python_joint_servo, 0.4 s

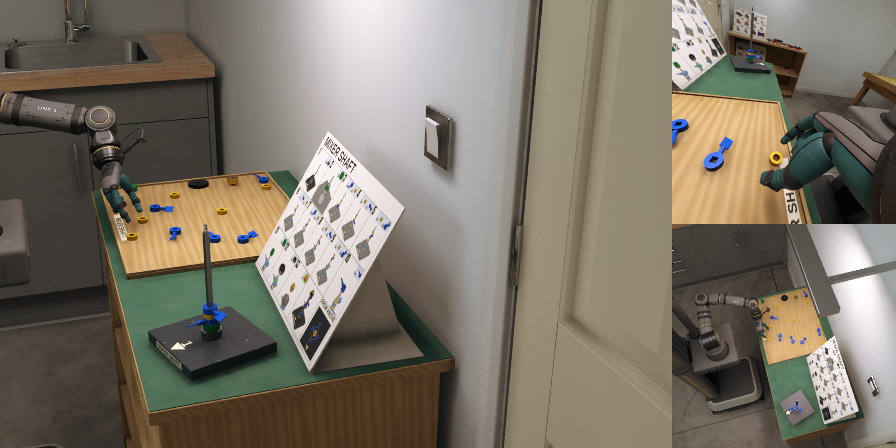R joints -98 81 -84 120 39 67 124, 390 40 59, 42 -26 -87, -52 -85 0, 30, tips 13 10 105, 13 68 105, 5 37 62. Torso joints 505. Base. Camera 212 -1771 760, 30 87 -38, 94 -33 0
arm.servo_j([-1.712, 1.419, -1.470, 2.088, 0.680, 1.175, 2.172])
arm.gripper.move(0.030)
arm.move_thumb(0.013, 0.010, 0.105)
arm.move_index(0.013, 0.068, 0.105)
arm.move_middle(0.005, 0.037, 0.062)
torso.move(0.505)
base.move(0.000, 0.000, 0.000)

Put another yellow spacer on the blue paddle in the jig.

arm.servo_j([-1.715, 1.425, -1.450, 2.117, 0.696, 1.144, 2.168])
arm.gripper.move(0.021)
arm.move_thumb(0.013, 0.016, 0.105)
arm.move_index(0.013, 0.063, 0.105)
